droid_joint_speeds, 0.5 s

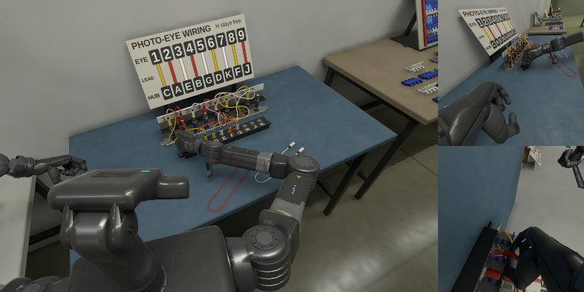R joints 72 43 -79 104 15 -30 -9, 623 -96 70, 90 -9 -42, 14 99 8, 2, tips 18 34 106, 19 57 108, 6 45 62, -10 43 55, -22 42 50. L joints 62 71 -39 103 112 -75 3, 432 274 163, -27 -39 -88, -82 57 -1, 9, tips 17 -30 106, 18 -65 108, 7 -43 74, -10 -40 66, -21 -39 60. Torso joints 243. Base. Camera -99 -124 785, 67 -10 -74, -21 -98 -6

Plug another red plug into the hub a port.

[0.00, -0.01, -0.02, 0.00, -0.04, -0.03, -0.04, 1.00, 0.000, 0.000, 0.000, 0.000, 0.000, 0.000, 0.000, 0.000, 0.002, 0.000, 0.000, 0.000, 0.000, 0.000, 0.000, 0.00, 0.00, 0.00, 0.00, 0.00, 0.00, 0.00, 0.90, 0.000, 0.000, 0.000, 0.000, 0.000, 0.000, 0.000, 0.000, 0.000, 0.000, 0.000, 0.000, 0.000, 0.000, 0.000, 0.000, 0.000, 0.000, 0.000]
